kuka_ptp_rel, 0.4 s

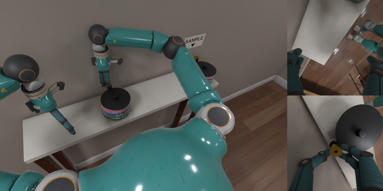R joints 128 42 -73 83 -75 99 93, 517 -12 124, -2 0 -100, -93 37 2, 18, tips 0 -18 145, 12 21 146, -12 15 146. L joints 118 87 -57 128 -62 102 -78, 374 227 150, -1 1 -100, -87 -50 0, 126, tips 0 88 137, 12 -87 138, -12 -87 138. Torso joints 371. Base. Camera -36 116 651, 56 -35 -75, -47 -88 6

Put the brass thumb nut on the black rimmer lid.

R: PTP_REL {A1 -0.86, A2 0.19, A3 -0.36, A4 -0.38, A5 -0.33, A6 -0.17, A7 -0.94}
R: GRIP(3.3)
R: SET_index({index_x 0.0, index_y 1.6, index_z 1.0})
R: SET_middle({middle_x 0.0, middle_y 1.6, middle_z 1.0})
